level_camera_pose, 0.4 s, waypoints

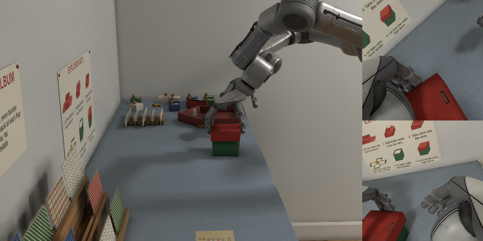R 199 453 1901, -11 64 -76, -99 0 15, 95, tips 10 -4 134, 25 107 136, 6 107 136, -12 107 131. L 138 510 1765, -1 100 -1, 99 1 -14, 92, tips 10 5 133, 25 -102 136, 7 -103 136, -11 -103 131. Base. Camera 591, -1 26 97, 100 3 0
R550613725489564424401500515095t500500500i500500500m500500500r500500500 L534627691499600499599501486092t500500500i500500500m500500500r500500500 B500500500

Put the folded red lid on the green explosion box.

L534628691499600499599501486077t496486501i500509501m500503500r500502500
